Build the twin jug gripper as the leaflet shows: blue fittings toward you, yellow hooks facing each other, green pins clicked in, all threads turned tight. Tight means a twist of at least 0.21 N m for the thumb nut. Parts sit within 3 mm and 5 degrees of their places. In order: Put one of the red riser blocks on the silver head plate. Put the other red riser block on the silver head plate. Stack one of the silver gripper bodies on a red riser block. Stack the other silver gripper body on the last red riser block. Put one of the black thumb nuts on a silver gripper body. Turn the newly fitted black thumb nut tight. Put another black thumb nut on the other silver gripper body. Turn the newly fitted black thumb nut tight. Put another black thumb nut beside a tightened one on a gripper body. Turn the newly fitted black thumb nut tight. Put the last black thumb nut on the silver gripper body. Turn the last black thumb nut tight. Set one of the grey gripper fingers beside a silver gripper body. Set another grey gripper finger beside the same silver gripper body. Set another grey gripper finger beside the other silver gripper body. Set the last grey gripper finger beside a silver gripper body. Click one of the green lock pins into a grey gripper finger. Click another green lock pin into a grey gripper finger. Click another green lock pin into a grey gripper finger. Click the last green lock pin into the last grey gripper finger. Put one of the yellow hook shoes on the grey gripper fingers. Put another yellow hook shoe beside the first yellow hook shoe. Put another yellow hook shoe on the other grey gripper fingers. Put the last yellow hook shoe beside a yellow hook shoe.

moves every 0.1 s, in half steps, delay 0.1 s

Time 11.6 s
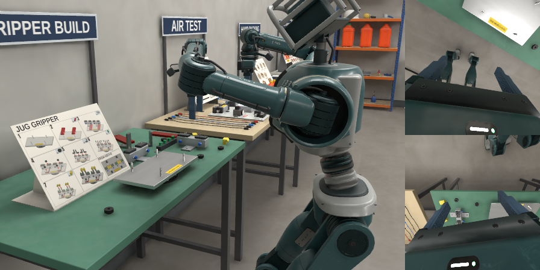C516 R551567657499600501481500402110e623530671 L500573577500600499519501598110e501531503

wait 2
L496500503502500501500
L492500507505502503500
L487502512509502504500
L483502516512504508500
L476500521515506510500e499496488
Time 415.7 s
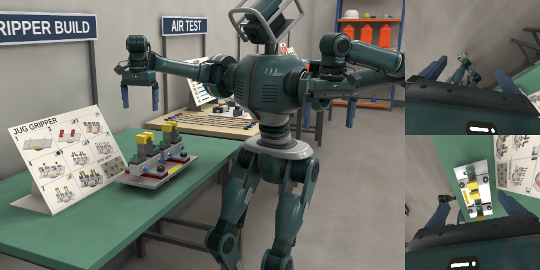C516 R451570588500600500409500542110e446536661 L590567512500600500401500489110e656532540

hold
hold
hold
hold
hold
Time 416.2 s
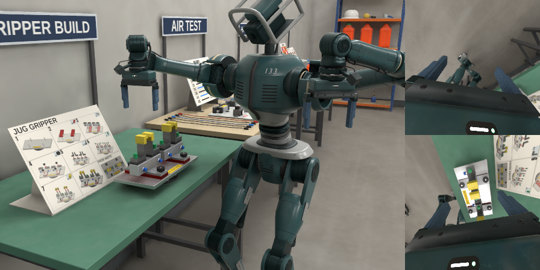C516 R451570588500600500409500542110e446536661 L590567512500600500401500489110e656532540

hold
hold
hold
hold
hold
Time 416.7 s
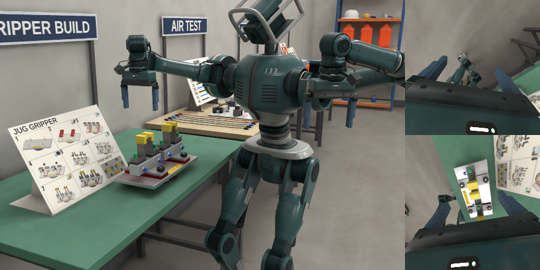C516 R451570588500600500409500542110e446536661 L590567512500600500401500489110e656532540

done
